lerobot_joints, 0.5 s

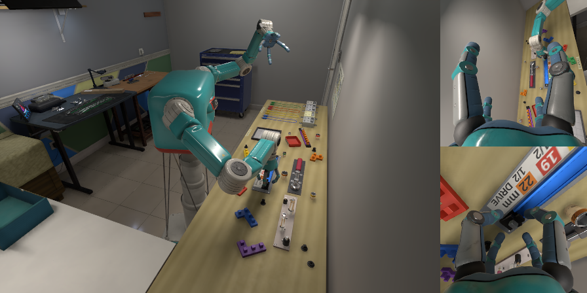R joints 49 49 -57 111 -113 93 -98, 402 -215 43, 0 0 -100, 96 -28 0, 50, tips 0 -31 123, 32 0 123, 0 32 123, -32 0 123. L joints 72 60 -10 99 -62 81 -98, 429 177 546, 20 -89 -42, -97 -24 5, 126, tips 0 73 123, 73 0 123, 0 -73 123, -73 0 123. Torso joints 473. Base. Camera 275 -1084 745, -8 85 -52, 100 9 -2
{"right_j1.pos": 49.3, "right_j2.pos": 48.6, "right_j3.pos": -56.5, "right_j4.pos": 111.1, "right_j5.pos": -113.3, "right_j6.pos": 93.3, "right_j7.pos": -97.8, "right_grip.pos": 39, "right_thumb_x.pos": 0.0, "right_thumb_y.pos": -31.3, "right_thumb_z.pos": 123.2, "right_index_x.pos": 31.7, "right_index_y.pos": 0.0, "right_index_z.pos": 123.1, "right_middle_x.pos": 0.0, "right_middle_y.pos": 31.7, "right_middle_z.pos": 123.1, "right_ring_x.pos": -31.8, "right_ring_y.pos": 0.0, "right_ring_z.pos": 123.0, "left_j1.pos": 72.1, "left_j2.pos": 59.6, "left_j3.pos": -9.7, "left_j4.pos": 98.9, "left_j5.pos": -62.1, "left_j6.pos": 81.0, "left_j7.pos": -98.4, "left_grip.pos": 100, "left_thumb_x.pos": 0.0, "left_thumb_y.pos": 72.7, "left_thumb_z.pos": 123.1, "left_index_x.pos": 72.8, "left_index_y.pos": 0.0, "left_index_z.pos": 123.1, "left_middle_x.pos": 0.0, "left_middle_y.pos": -72.8, "left_middle_z.pos": 123.1, "left_ring_x.pos": -72.8, "left_ring_y.pos": 0.0, "left_ring_z.pos": 123.1, "t1.pos": 473.1, "forward.pos": 0.0, "left.pos": 0.0, "turn_left.pos": 0.0}

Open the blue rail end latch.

{"right_j1.pos": 48.0, "right_j2.pos": 49.4, "right_j3.pos": -57.0, "right_j4.pos": 111.1, "right_j5.pos": -114.2, "right_j6.pos": 92.0, "right_j7.pos": -98.6, "right_grip.pos": 39, "right_thumb_x.pos": 0.0, "right_thumb_y.pos": -31.2, "right_thumb_z.pos": 123.1, "right_index_x.pos": 31.4, "right_index_y.pos": 0.0, "right_index_z.pos": 123.0, "right_middle_x.pos": 0.0, "right_middle_y.pos": 31.7, "right_middle_z.pos": 123.3, "right_ring_x.pos": -32.7, "right_ring_y.pos": 0.0, "right_ring_z.pos": 122.7, "left_j1.pos": 72.1, "left_j2.pos": 59.6, "left_j3.pos": -9.7, "left_j4.pos": 98.9, "left_j5.pos": -62.1, "left_j6.pos": 81.0, "left_j7.pos": -98.4, "left_grip.pos": 100, "left_thumb_x.pos": 0.0, "left_thumb_y.pos": 72.7, "left_thumb_z.pos": 123.1, "left_index_x.pos": 72.8, "left_index_y.pos": 0.0, "left_index_z.pos": 123.1, "left_middle_x.pos": 0.0, "left_middle_y.pos": -72.8, "left_middle_z.pos": 123.1, "left_ring_x.pos": -72.8, "left_ring_y.pos": 0.0, "left_ring_z.pos": 123.1, "t1.pos": 473.1, "forward.pos": 0.0, "left.pos": 0.0, "turn_left.pos": 0.0}
